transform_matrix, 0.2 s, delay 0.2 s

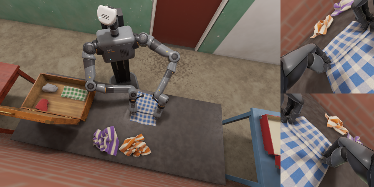R 552 36 778, 0 1 -100, 96 -27 0, 0, tips 17 36 124, 24 51 125, 6 54 126, -13 48 121. L 638 213 778, 0 0 -100, -82 58 0, 0, tips 16 -39 124, 24 -53 125, 6 -54 125, -13 -48 121. Base. Camera 886 -26 1999, -37 12 -92, 24 97 3
right matrix: 0.266 0.964 0.001 0.552 0.964 -0.266 0.013 0.036 0.013 -0.003 -1.000 0.778; gripper: 0.000; thumb: 0.017 0.036 0.124; index: 0.024 0.051 0.125; middle: 0.006 0.054 0.126; ring: -0.013 0.048 0.121
left matrix: -0.575 -0.818 -0.004 0.638 -0.818 0.575 0.002 0.213 0.001 0.004 -1.000 0.778; gripper: 0.000; thumb: 0.016 -0.039 0.124; index: 0.024 -0.053 0.125; middle: 0.006 -0.054 0.125; ring: -0.013 -0.048 0.121
base: 0.000 0.000 0.000

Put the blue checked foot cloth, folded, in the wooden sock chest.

right matrix: 0.275 0.962 -0.004 0.551 0.961 -0.275 0.011 0.036 0.009 -0.006 -1.000 0.794; thumb: 0.023 0.079 0.100; index: 0.022 0.025 0.111; middle: 0.006 0.039 0.117; ring: -0.012 0.048 0.121
left matrix: -0.582 -0.813 -0.007 0.639 -0.813 0.582 0.002 0.214 0.002 0.007 -1.000 0.793; thumb: 0.024 -0.081 0.099; index: 0.022 -0.026 0.111; middle: 0.006 -0.041 0.118
